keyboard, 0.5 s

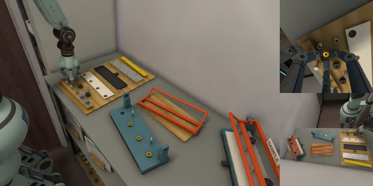R -343 579 818, -6 100 1, 98 6 -21, 21, tips 0 -19 147, 16 9 147, -16 9 147. Base. Camera 614, 2 63 78, 100 -3 0

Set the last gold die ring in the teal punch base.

> a1 f9 j1
